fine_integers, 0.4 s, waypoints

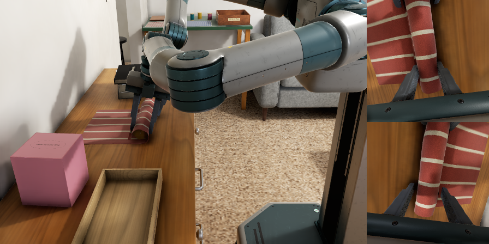R 610 -37 31, 37 8 -92, 93 0 37, 65. L 610 113 31, 24 -7 -97, -97 0 -24, 44. Base. Camera 443 1077 499, 4 -90 -42, -100 -3 -2
60995,-3703,3095,20265,20602,4841,6543,61042,11305,3133,-21167,21316,-3383,4400,0,0,0

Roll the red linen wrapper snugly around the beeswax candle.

61344,-3702,3226,19877,20281,5344,6543,61521,11277,3382,-23935,23623,2107,3399,4,-6,-3
